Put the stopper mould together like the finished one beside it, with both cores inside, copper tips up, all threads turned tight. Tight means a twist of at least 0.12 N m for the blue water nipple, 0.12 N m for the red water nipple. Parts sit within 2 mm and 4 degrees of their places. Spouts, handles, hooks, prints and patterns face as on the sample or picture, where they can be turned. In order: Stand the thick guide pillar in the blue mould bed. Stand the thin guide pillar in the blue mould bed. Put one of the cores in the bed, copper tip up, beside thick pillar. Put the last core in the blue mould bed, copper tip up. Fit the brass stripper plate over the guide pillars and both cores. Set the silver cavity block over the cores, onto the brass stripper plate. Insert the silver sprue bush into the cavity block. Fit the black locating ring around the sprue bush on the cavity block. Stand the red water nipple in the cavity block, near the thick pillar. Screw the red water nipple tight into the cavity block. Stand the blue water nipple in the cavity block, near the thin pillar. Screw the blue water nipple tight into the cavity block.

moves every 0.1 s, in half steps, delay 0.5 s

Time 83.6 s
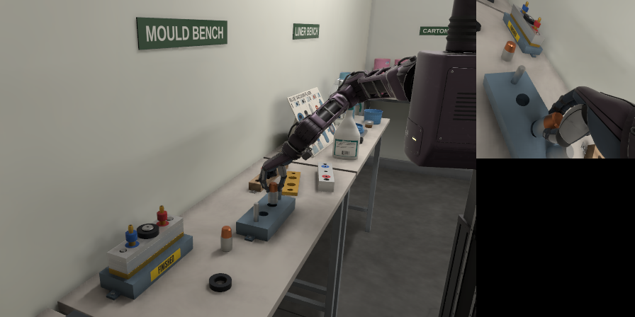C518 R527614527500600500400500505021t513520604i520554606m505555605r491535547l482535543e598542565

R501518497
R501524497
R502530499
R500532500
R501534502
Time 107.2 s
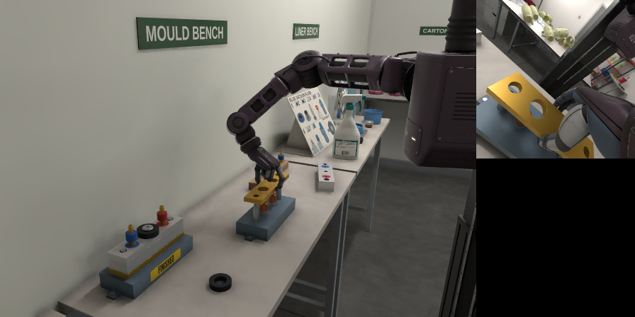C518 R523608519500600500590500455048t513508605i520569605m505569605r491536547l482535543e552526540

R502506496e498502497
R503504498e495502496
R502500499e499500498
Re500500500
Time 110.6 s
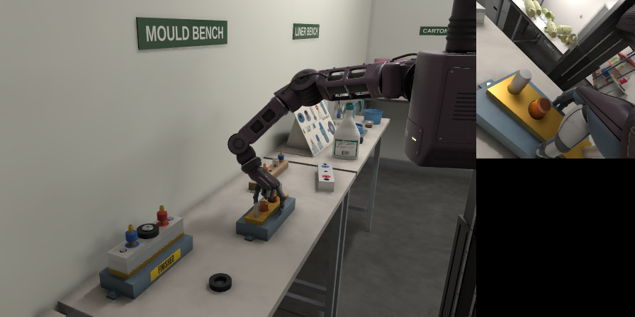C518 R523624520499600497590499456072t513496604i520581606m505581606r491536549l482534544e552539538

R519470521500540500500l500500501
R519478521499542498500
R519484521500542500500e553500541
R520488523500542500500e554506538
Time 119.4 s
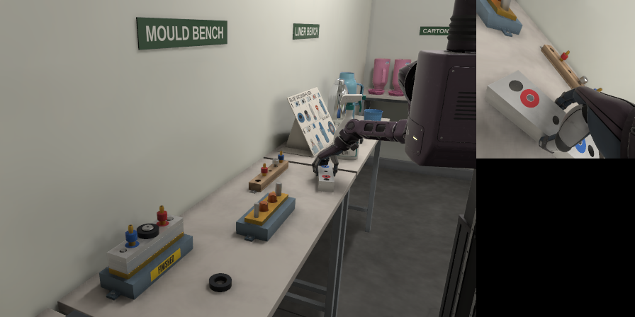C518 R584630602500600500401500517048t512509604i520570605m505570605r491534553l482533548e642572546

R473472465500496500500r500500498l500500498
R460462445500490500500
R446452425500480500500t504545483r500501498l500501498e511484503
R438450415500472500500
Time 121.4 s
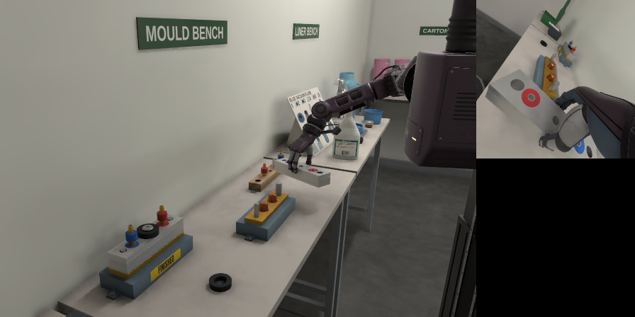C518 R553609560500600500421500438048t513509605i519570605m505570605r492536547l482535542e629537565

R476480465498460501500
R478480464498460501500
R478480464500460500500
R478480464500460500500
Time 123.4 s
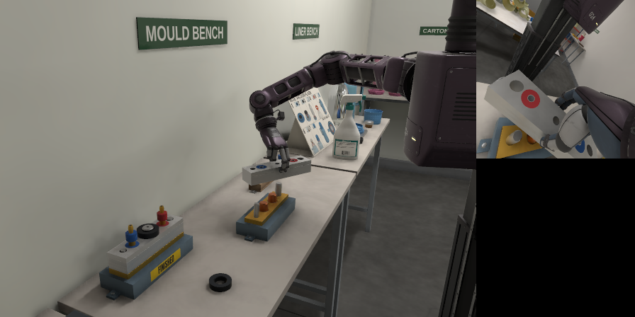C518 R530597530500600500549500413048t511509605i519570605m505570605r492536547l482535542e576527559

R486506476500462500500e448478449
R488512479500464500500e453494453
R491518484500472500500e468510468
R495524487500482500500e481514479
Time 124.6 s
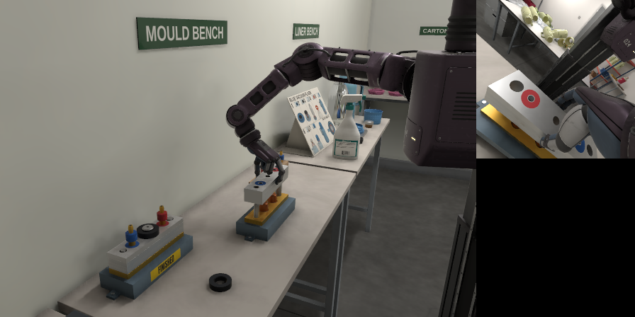C518 R522603519500600500590500455048t511509605i519570605m505570606r492536547l482535542e552521539

hold
hold
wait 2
R505494497
hold
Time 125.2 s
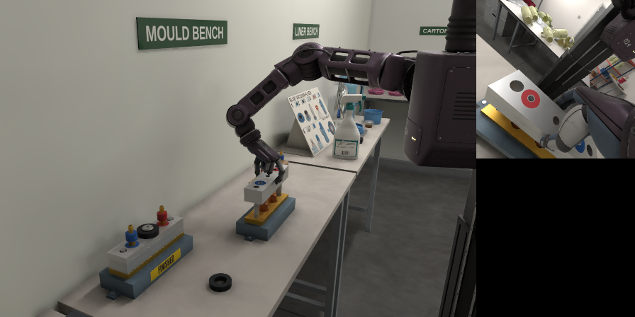C518 R522603519500600500589500455048t511509605i519570605m505570606r492536547l482535542e552521539

hold
hold
R503500498498498501500
R504508500495498503500
R505512502e507522512
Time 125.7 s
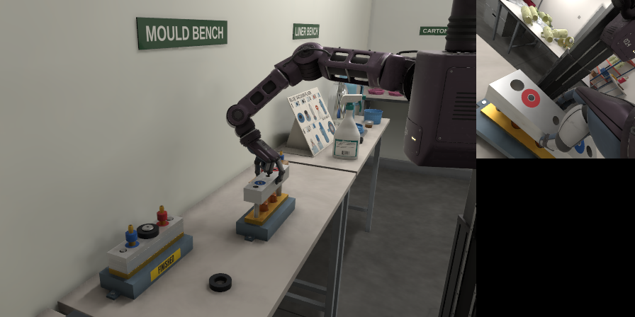C518 R523603519500600500589500455048t512509605i519570605m505570606r492536547l482535542e552521540

R504512500497500502500e510524513
R504510500e507516508
R503510498498500501500e501510502
R501506497
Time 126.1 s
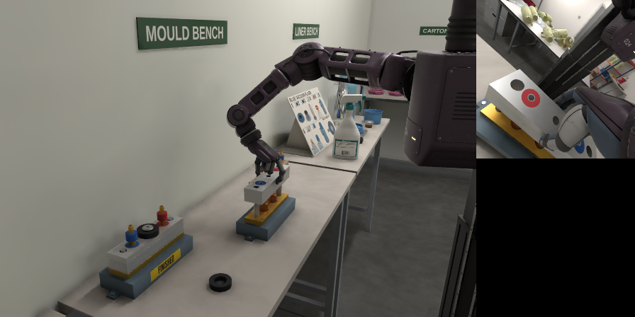C518 R523603519500600500590500456048t512509605i519570605m505570606r492536547l482535542e552521540

R501506497
R502502496
hold
hold
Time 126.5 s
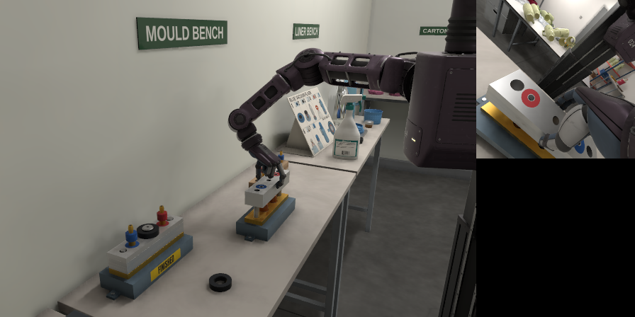C518 R523607520498600497590500456048t512509605i519570605m505570606r492536547l482535542e554525542

hold
R501500497
R501508497
R502516496
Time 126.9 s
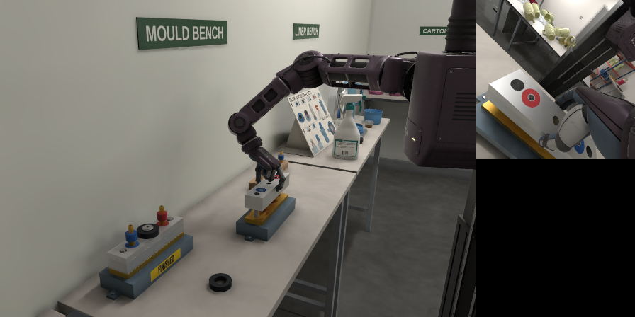C518 R523609520498600496590500456048t513509605i519570605m505570606r492536547l482535542e553526541

R503516498
R503518498
R502516499
R503516498
R501510497
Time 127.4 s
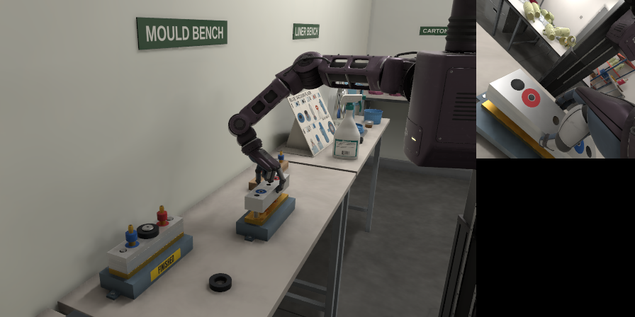C518 R523610520498600496590500456048t513509605i519570605m505570606r492536547l482535542e553527541

R502504496
hold
hold
hold
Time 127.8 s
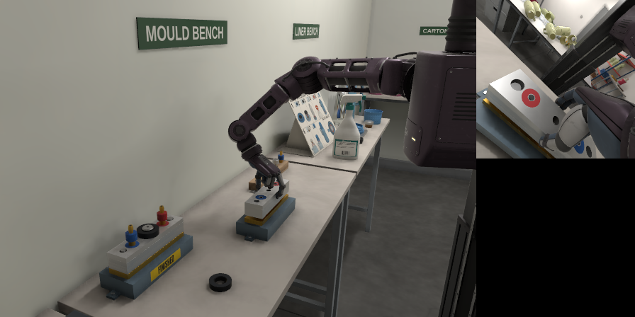C518 R523615520498600496590500456048t513509605i519570605m505570606r492536547l482535542e552531540

hold
R502500499t501525496i500488499m500487498
R502498499t500501500i500500501m500499500
Rt500498500i500502500m500502500
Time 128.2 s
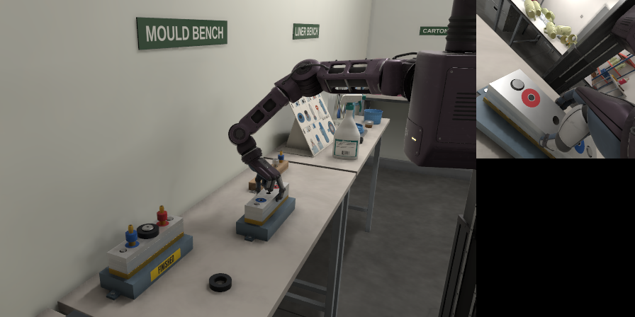C518 R523617520498600496590500456048t513509605i519570605m505570605r492536547l482535542e552532539

R502496499t500496500i500504500m500504500
R502492499t500488498i500510499m500510499r500500501l500500501
R502486499t500489499i500512500m500512500r500498505l500499502
R501476497t500494500i500506500m500506500r500499503l501498505
R502466496502500499500t500501501i500498500m500499500r500498505l500499503
R502460496505500497500t500504501r500500503l500500502
R501462497507500496500l500500501
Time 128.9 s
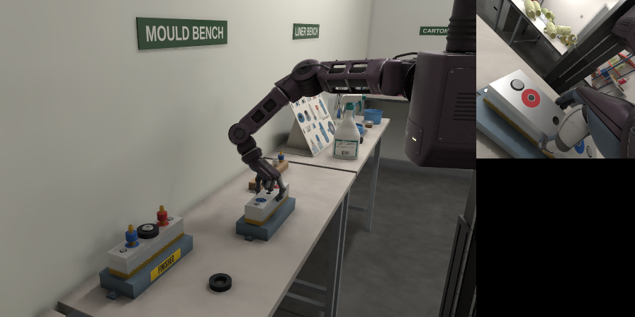C518 R523617520498600496590500456053t512506605i520572606m505572606r492536547l482535542e552532540

R501476497505500497500r500500502
Rl500500501
Rl500500501
Rr500500501l500500501
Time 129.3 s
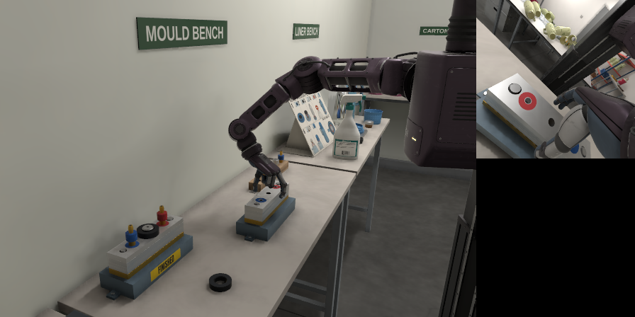C518 R523612520498600497590500456069t512498604i520579606m505580606r492534552l482533546e553528541

Rl501500501
Rl501500501 B499498504
Rr500499501l500500501 B496493516
Rl500500501 B492485533
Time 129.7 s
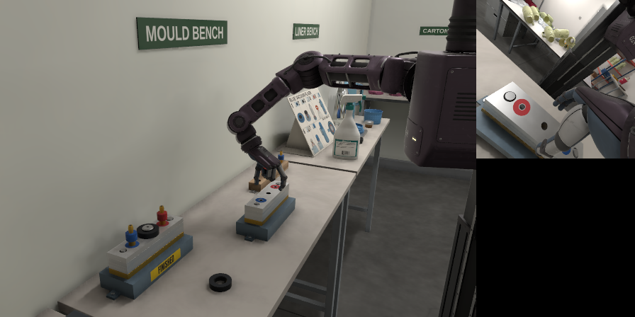C518 R523608520500600500590500456065t512500605i520578606m505578605r492534554l482533548e553527541

Rl500500501 B488477549
B485471561
R503498501 B484469567
B484469566
Re499494494 B485472561
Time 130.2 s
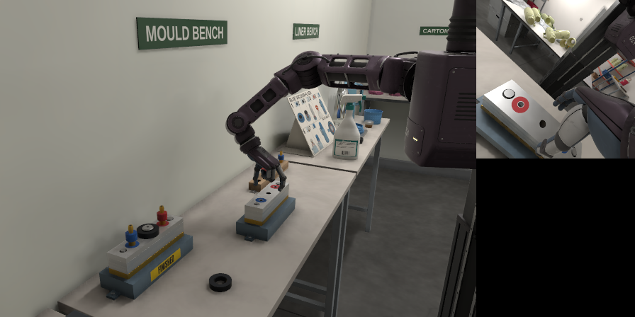C518 R522608518500600500591500459065t512500605i520578606m505578605r492534555l482533549e552527541

B488477551
B491483537
B495491519
hold
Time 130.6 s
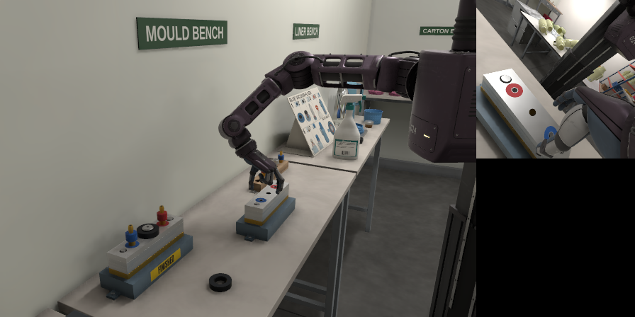C518 R519608510500600500598500478065t512500605i520578606m505578605r492533556l482533550e543527537

hold
hold
hold
hold
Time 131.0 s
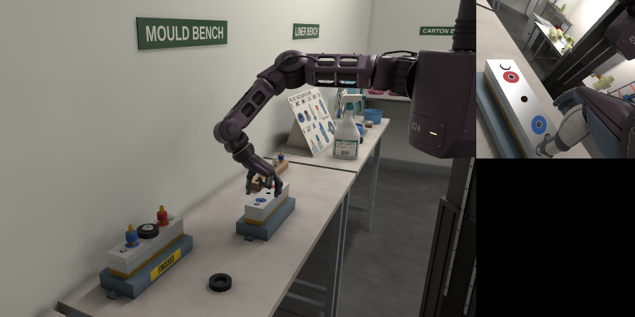C518 R518608504500600500599500489065t512500605i520578606m505578605r492533556l482533550e538526533

R504498502500506500500t500506500i500494500m500493500
R504496502500512500500t500510500i500489500m500488500
R503496505500522500500t500510500i500489500
R503496510500530500500t500508500i500496500m500495500
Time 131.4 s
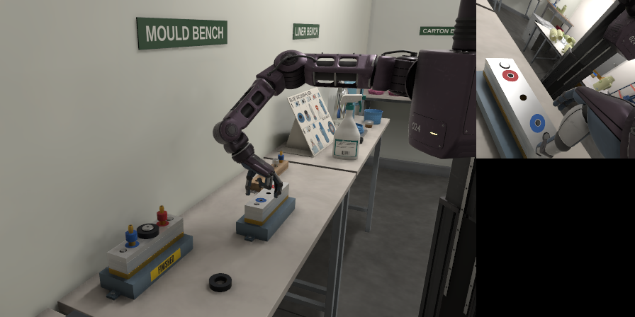C518 R517608503500600500599500490065t512500605i520578606m505578605r492533556l482533550e538526533

R506498515500536500500t500502500i500497500m500498500
R507498517500540500500t500499500i500499500
R505498518500542500500t501508499i500493499m500494499r500500499
R504498516500542500500t500502500i500499500m500499500e526512550
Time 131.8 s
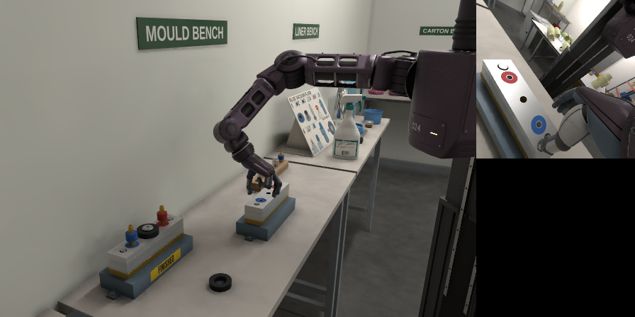C518 R518607505500600500598500482048t512508605i520569606m505569606r492533556l482533550e539526535

R504500516500542500500t501512498i500495499m500494498
R505500518500542500500t500498500i500503500m500502500
R505498518500542500500r500500501
R505498518501542502500
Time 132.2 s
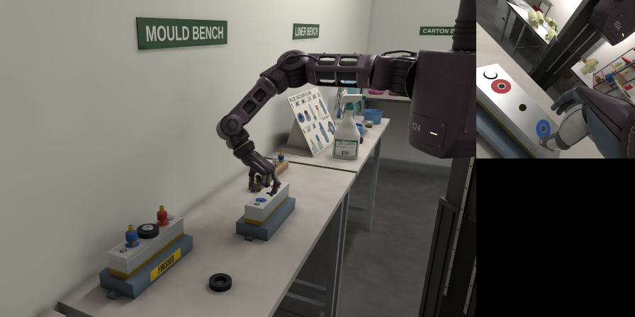C518 R518607508500600500592500460044t512510605i520566606m505567606r492533556l482533550e541526541

R505500518501542502500
R505500518500542500500
R506500519500542500500
R506498519500542500500
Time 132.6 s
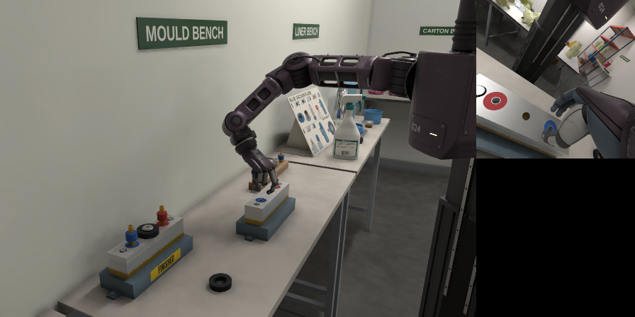C518 R519607511500600500577499436034t513517604i520564605m505563604r492533555l482533550e546528550

R506500519500542500500
R506500519500542500500
R505500520500542500500
R506500522500542500500
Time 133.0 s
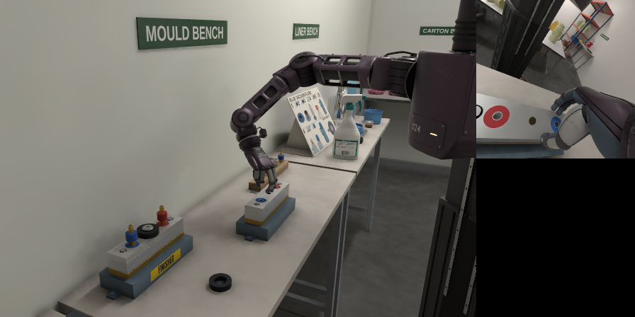C518 R519607515500600500555500416040t513513604i520566605m505566605r492533556l482533550e552528558

R506500522500542500500
R506500522501542502500
R506500522501542502500
R507500524500542500500
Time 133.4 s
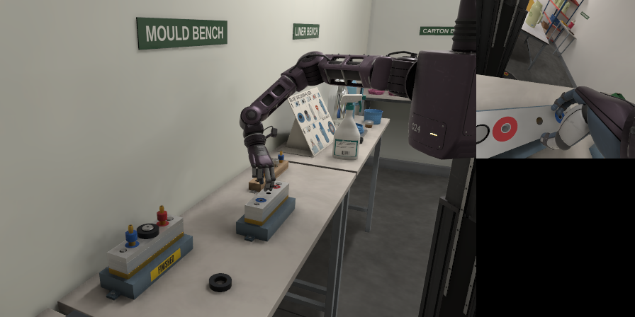C518 R520607520500600500525500403040t513513604i520566605m505566605r492533556l482533550e561528566

R507500524500542500500
R507500524500542500500
R507500524500542500500
R505500525500542500500
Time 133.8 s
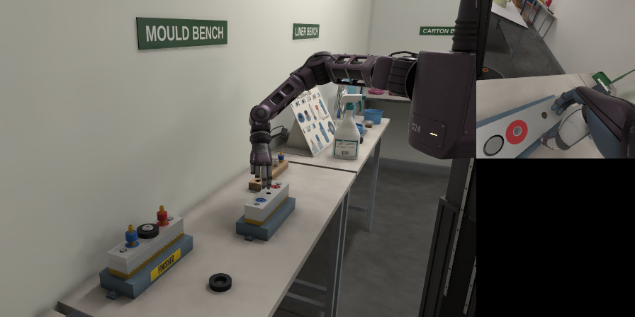C518 R521608524500600500499500400040t513513604i520566605m505566605r492533556l482533550e567528571

R506502527500542500500
R507500528500542500500
R507500528500542500500
R508500530501542502500
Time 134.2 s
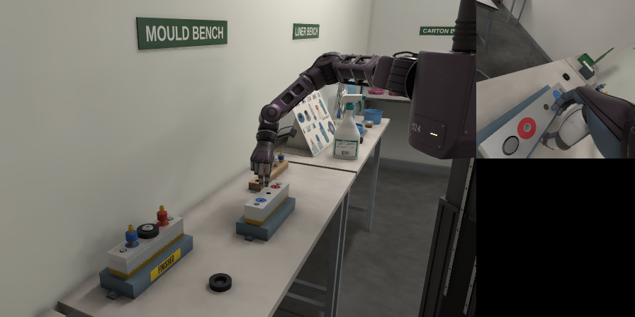C518 R522608529500600500471500404040t513513604i520566605m505566605r492533556l482533550e575529576

R508502530500542500500e539506512
R506500531500542500500e534502511
R507502533500542500500e530496508
R506502535500542500500e530498508
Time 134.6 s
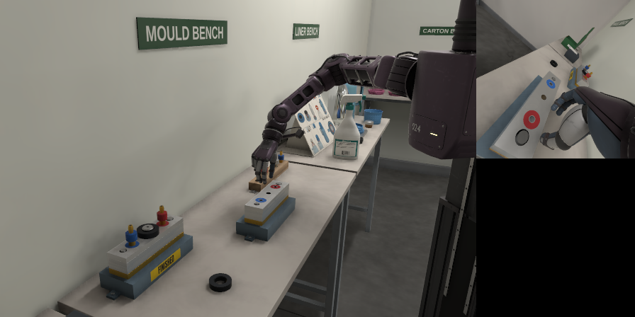C518 R523608536500600500442500419040t513513604i520566605m505566605r492533556l482533550e586530580

R507502537500542500500e530500508
R508502539502542499500e530500508
R509502541502544499500
R510500545500544500500
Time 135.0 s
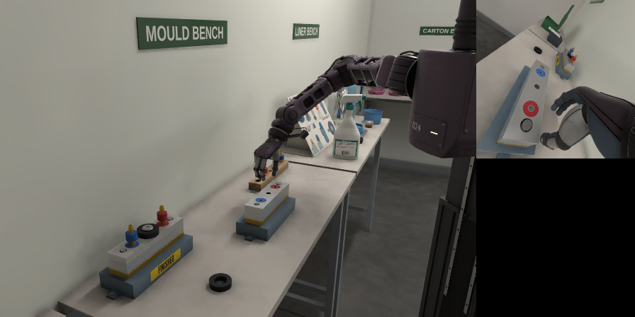C518 R524608542500600500423500436040t513513604i520566605m505566605r492533556l482533550e592531582

R509500548500544500500
R509502552500542500500
R510504559500542500500
R511504565500542500500
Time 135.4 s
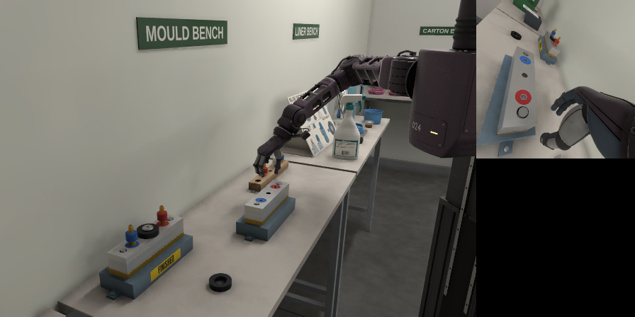C518 R526609551500600500407500464040t513513604i520566605m505566605r492533556l482533550e599531583

R515504574502542499500
R515504583503542501500
R517504599503540501500
R517506607500536500500
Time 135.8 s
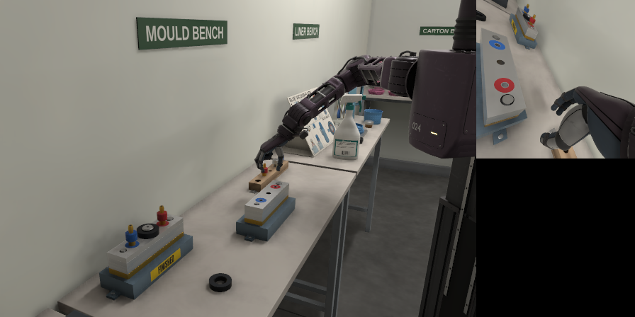C518 R527609560500600500401500489040t513513604i520566605m505566605r492533556l482533550e604531584

R519506615500530500500
R522506616500522500500
R522506616502514499500
R520508613502508499500
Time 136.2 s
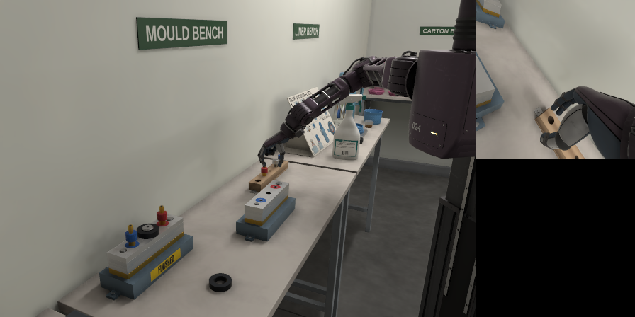C518 R530610575500600500402500517040t513513604i520566605m505566605r492533556l482533550e609532584

R517510603502506499500e471504498
R514512589501504502500e477524497
R509516564e479528496
R506518538e477524497
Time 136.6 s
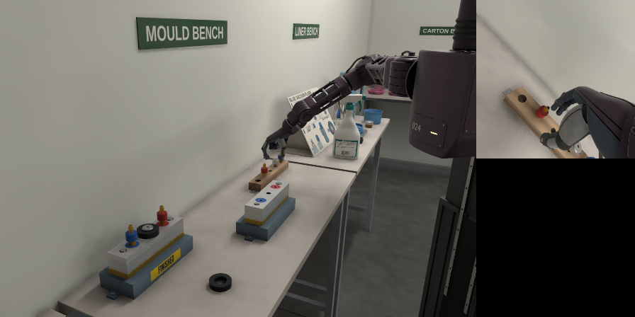C518 R534612598500600499406501535040t513513604i520566605m505566605r492533556l482533550e611531584

R502514515e486516496
Re495510498
hold
hold
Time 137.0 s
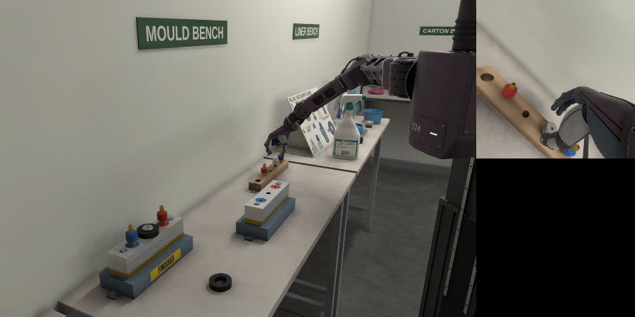C518 R538615618500600499408501539040t513513604i520566605m505566605r492533556l482533550e607531584

hold
hold
hold
hold
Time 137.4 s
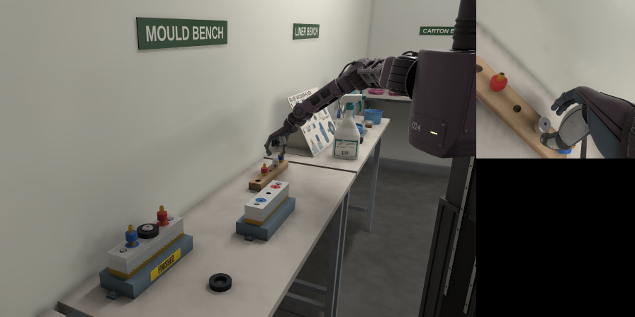C518 R538617622500600500408500539040t513513604i520566605m505566605r492533556l482533550e604534584

R499496494
hold
R499496494
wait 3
Re504508500
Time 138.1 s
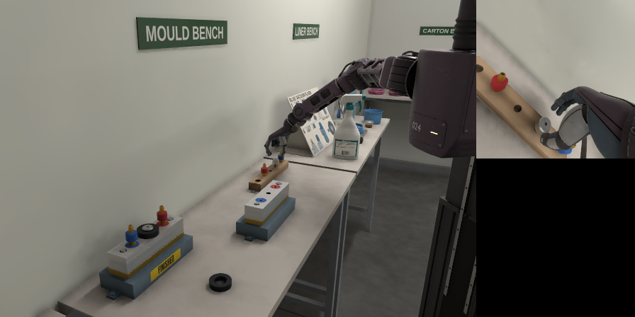C518 R538617622500600500408500539040t513513604i520566605m505566605r492533556l482533550e604534584

Re513518499
Re520526498
Re523532496
Re524538493
Re526550492
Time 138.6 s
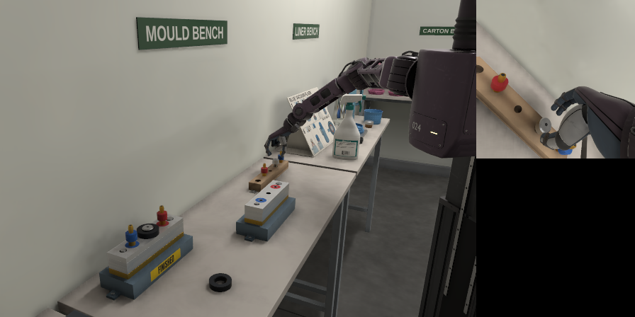C518 R538617622500600500408500539040t513513604i520566605m505566605r492533556l482533550e604534584

Re524556489
R500500496e521562484
Re514562480
Re508566477
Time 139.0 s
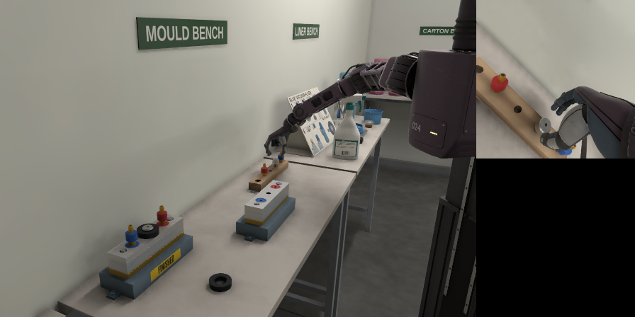C518 R537617622500600500408500539040t513513604i520566605m505566605r492533556l482533550e607538584

Re501566474
Re495566471
R500506496i500499500e489556472
R502518495e488540479
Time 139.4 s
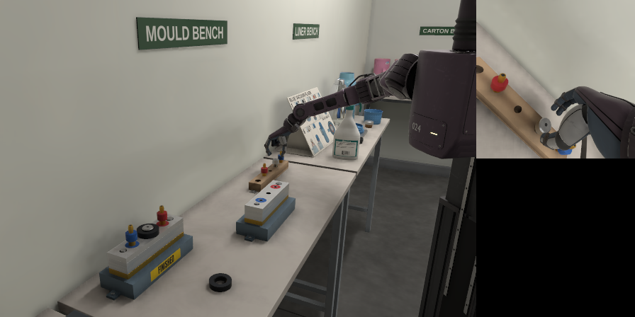C518 R537617622500600500408500539040t513513604i520566605m505566605r492533556l482533550e613551581

R502528495e489522488
R500532496t500501500
R498526497
hold
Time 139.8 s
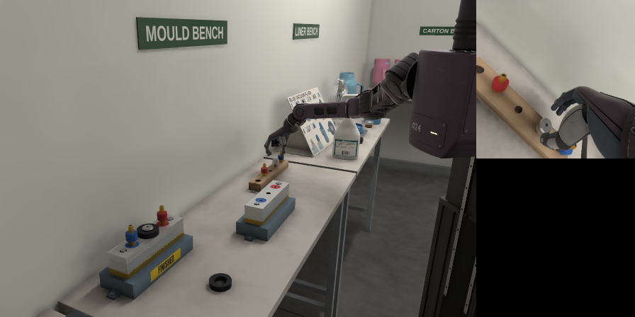C518 R538617622500600500408500539040t513513604i520566605m505566605r492533556l482533550e613564575

hold
R501498497
hold
hold
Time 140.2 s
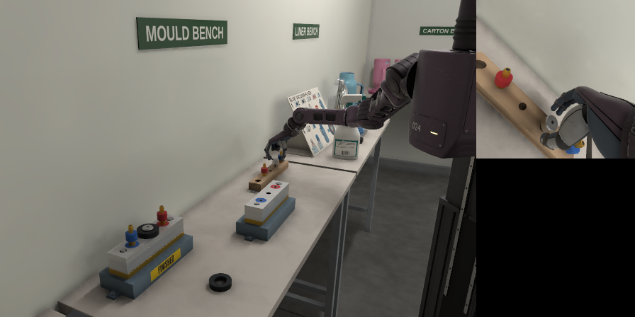C518 R538621621500600500408500539040t513513605i520565605m505566605r492533556l482533550e612567573

hold
R500500500
hold
hold
R499498498
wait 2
